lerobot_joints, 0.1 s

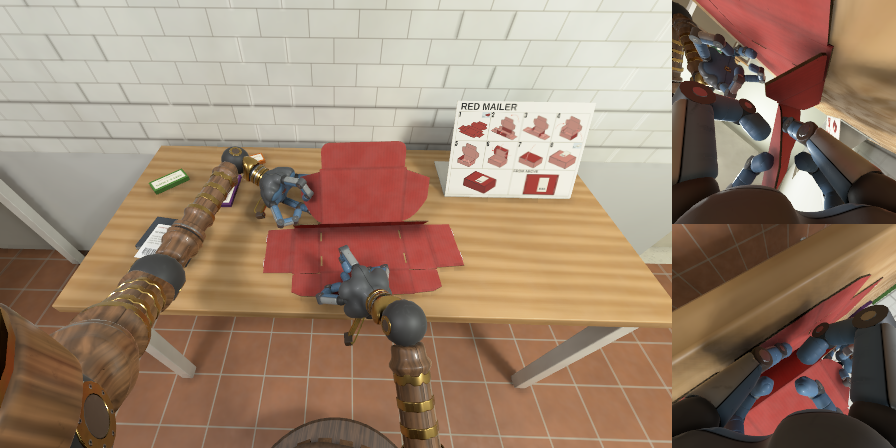R joints 16 -17 -40 132 4 -68 -19, 539 64 14, 64 47 -61, 49 36 79, 12, tips 0 3 177, 35 0 132, 0 34 132, -34 0 132. L joints 39 47 -52 61 109 -105 -101, 697 174 88, -30 -91 -28, 26 20 -95, 14, tips 0 0 178, 34 0 132, -1 -34 133, -34 0 133. Torso joints 265. Base. Camera 110 16 727, 65 11 -76, 17 -99 0
{"right_j1.pos": 16.0, "right_j2.pos": -16.7, "right_j3.pos": -39.8, "right_j4.pos": 132.0, "right_j5.pos": 4.4, "right_j6.pos": -68.3, "right_j7.pos": -18.6, "right_grip.pos": 6, "right_thumb_x.pos": 0.0, "right_thumb_y.pos": 3.2, "right_thumb_z.pos": 176.5, "right_index_x.pos": 34.5, "right_index_y.pos": -0.1, "right_index_z.pos": 132.3, "right_middle_x.pos": 0.2, "right_middle_y.pos": 34.4, "right_middle_z.pos": 132.0, "right_ring_x.pos": -34.2, "right_ring_y.pos": 0.1, "right_ring_z.pos": 132.2, "left_j1.pos": 39.5, "left_j2.pos": 46.8, "left_j3.pos": -51.6, "left_j4.pos": 61.1, "left_j5.pos": 109.2, "left_j6.pos": -104.9, "left_j7.pos": -100.7, "left_grip.pos": 7, "left_thumb_x.pos": 0.0, "left_thumb_y.pos": -0.3, "left_thumb_z.pos": 178.0, "left_index_x.pos": 34.4, "left_index_y.pos": 0.1, "left_index_z.pos": 132.0, "left_middle_x.pos": -0.9, "left_middle_y.pos": -33.9, "left_middle_z.pos": 132.8, "left_ring_x.pos": -34.1, "left_ring_y.pos": 0.0, "left_ring_z.pos": 132.6, "t1.pos": 264.9, "forward.pos": 0.0, "left.pos": 0.0, "turn_left.pos": 0.0}

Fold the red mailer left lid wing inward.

{"right_j1.pos": 16.0, "right_j2.pos": -16.9, "right_j3.pos": -39.6, "right_j4.pos": 131.2, "right_j5.pos": 4.5, "right_j6.pos": -67.3, "right_j7.pos": -18.8, "right_grip.pos": 14, "right_thumb_x.pos": 0.0, "right_thumb_y.pos": -13.1, "right_thumb_z.pos": 184.6, "right_index_x.pos": 34.6, "right_index_y.pos": 0.0, "right_index_z.pos": 132.2, "right_middle_x.pos": 0.1, "right_middle_y.pos": 33.9, "right_middle_z.pos": 132.2, "right_ring_x.pos": -34.3, "right_ring_y.pos": 0.0, "right_ring_z.pos": 132.3, "left_j1.pos": 36.6, "left_j2.pos": 49.6, "left_j3.pos": -52.9, "left_j4.pos": 58.0, "left_j5.pos": 105.9, "left_j6.pos": -104.8, "left_j7.pos": -104.4, "left_grip.pos": 8, "left_thumb_x.pos": 0.0, "left_thumb_y.pos": 3.1, "left_thumb_z.pos": 180.3, "left_index_x.pos": 34.7, "left_index_y.pos": -0.1, "left_index_z.pos": 132.3, "left_middle_x.pos": -7.4, "left_middle_y.pos": -32.9, "left_middle_z.pos": 135.6, "left_ring_x.pos": -34.2, "left_ring_y.pos": 0.0, "left_ring_z.pos": 132.5, "t1.pos": 264.3, "forward.pos": 0.0, "left.pos": 0.0, "turn_left.pos": 0.0}
